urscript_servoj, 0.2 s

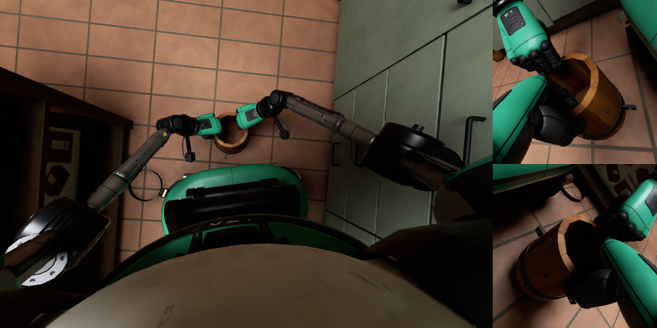R joints 43 23 -62 59 83 -41 -101, 386 -79 192, 5 0 -100, -22 98 -1, 0, tips 17 38 124, 18 60 126, 7 45 63, -10 43 56, -22 42 51. L joints 28 17 -42 66 -118 40 107, 358 48 196, -12 -1 -99, -22 98 2, 0, tips 18 -37 124, 19 -59 126, 7 -45 62, -10 -43 56, -22 -42 51. Torso joints 20. Base. Head -8 62. Camera 248 -9 964, -2 -7 -100, -12 -99 7
servoj([0.7465, 0.4071, -1.0743, 1.0235, 1.4413, -0.7113, -1.7664]) # right
rq_move(255) # right
set_thumb([0.017, 0.038, 0.124]) # right
set_index([0.018, 0.060, 0.126]) # right
set_middle([0.007, 0.045, 0.063]) # right
set_ring([-0.010, 0.043, 0.056]) # right
set_little([-0.022, 0.042, 0.051]) # right
servoj([0.4904, 0.3021, -0.7316, 1.1462, -2.0639, 0.6996, 1.8611]) # left
rq_move(255) # left
set_thumb([0.018, -0.037, 0.124]) # left
set_index([0.019, -0.059, 0.126]) # left
set_middle([0.007, -0.045, 0.062]) # left
set_ring([-0.010, -0.043, 0.056]) # left
set_little([-0.022, -0.042, 0.051]) # left
set_torso([0.020])
set_base([0.000, 0.000, 0.0000])
set_head([-0.1411, 1.0810])

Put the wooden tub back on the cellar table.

servoj([0.7473, 0.4076, -1.0738, 1.0237, 1.4427, -0.7139, -1.7663]) # right
set_thumb([0.019, 0.055, 0.117]) # right
set_index([0.019, 0.040, 0.118]) # right
set_ring([-0.011, 0.043, 0.056]) # right
servoj([0.4914, 0.3028, -0.7322, 1.1476, -2.0656, 0.7032, 1.8645]) # left
rq_move(254) # left
set_thumb([0.018, -0.054, 0.117]) # left
set_index([0.020, -0.038, 0.117]) # left
set_little([-0.021, -0.041, 0.051]) # left
set_base([0.017, -0.003, 0.0017])
